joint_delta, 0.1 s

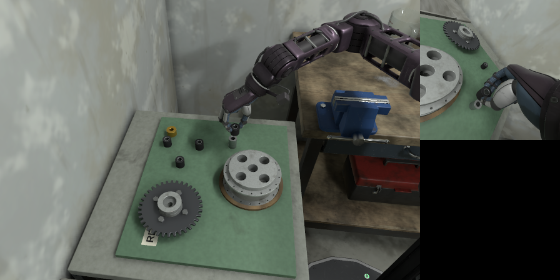R joints 77 71 -79 114 67 -58 32, 496 -247 118, 0 0 -100, 96 29 0, 15, tips 13 24 104, 20 54 105, 5 51 104, -8 34 48, -18 34 44. Torso joints 670. Base. Camera 482 349 693, 9 -68 -73, -99 -12 -1

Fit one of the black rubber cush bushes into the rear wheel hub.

R501461506566455447591485t503520493i498488496m500492497r500500500l500501500 B500500500
